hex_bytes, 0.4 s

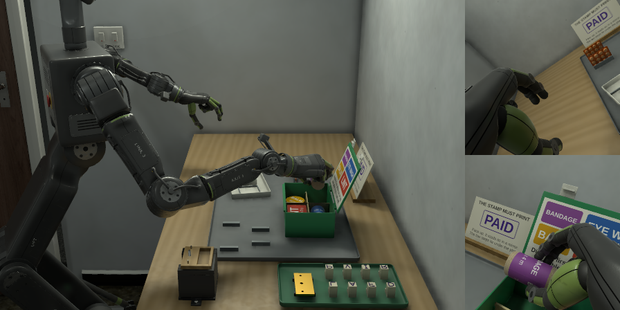R 238 658 1533, 35 79 50, 90 -43 6, 34, tips 16 21 124, 23 70 125, 6 70 125, -10 42 58, -22 41 52. L -92 602 1933, 42 91 2, -91 42 -5, 58, tips 15 -10 124, 24 -83 125, 6 -83 125, -10 -40 66, -21 -39 60. Base. Camera 778, -1 35 94, 100 2 0

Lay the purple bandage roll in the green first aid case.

7387449617ED802804CDA80080080080080080080080080080080080080080080080080080080080080064A800800800800800800800800800800800800800800800800800800
